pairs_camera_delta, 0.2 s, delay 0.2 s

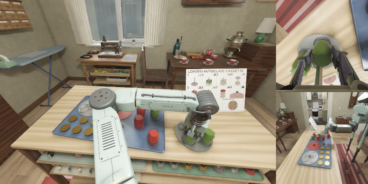R 269 214 556, 13 71 69, -77 -37 53, 57. Base. Camera 560, 0 -82 -57

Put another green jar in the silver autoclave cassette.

position x=+0 y=+0 z=+0 grip=+11 | base forward=+0 left=+0 turn_left=+0.0
